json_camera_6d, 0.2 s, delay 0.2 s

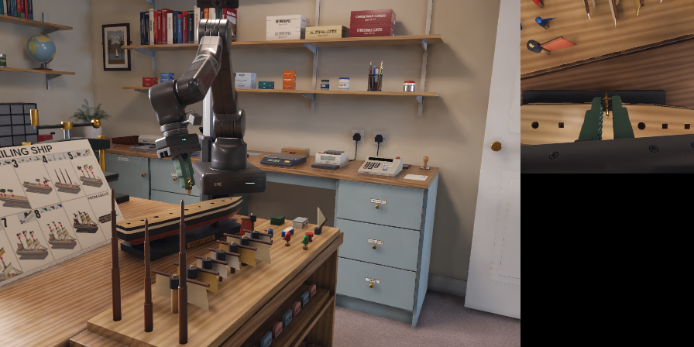R -186 23 1108, 23 97 0, -58 14 -81, 11. Base. Camera 403, 3 -98 -18
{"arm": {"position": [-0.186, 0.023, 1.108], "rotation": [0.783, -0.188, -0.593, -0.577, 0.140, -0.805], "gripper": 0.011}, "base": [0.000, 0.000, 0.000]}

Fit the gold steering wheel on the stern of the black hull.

{"arm": {"position": [-0.267, 0.007, 1.059], "rotation": [0.754, -0.184, -0.631, -0.616, 0.135, -0.776], "gripper": 0.007}, "base": [0.000, 0.000, 0.000]}
